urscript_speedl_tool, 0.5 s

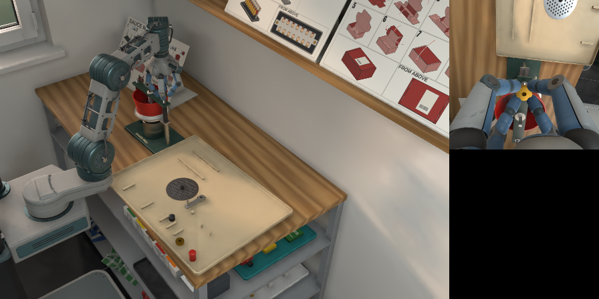R -219 1008 1583, 0 100 -1, -100 0 -2, 22, tips 0 -21 156, 21 0 157, 0 20 157, -20 0 157. Base. Camera 1263, 0 63 78, 100 -1 0

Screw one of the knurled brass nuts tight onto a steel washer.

speedl(in_tool([-0.001, 0.004, 0.020, 0.00, 0.00, 0.00]), a=5)
rq_move(243)
set_thumb([0.000, 0.000, 0.000])
set_index([0.000, 0.000, 0.000])
set_middle([0.000, 0.000, 0.000])
set_ring([0.000, 0.000, 0.000])
set_base([0.000, 0.000, 0.000])
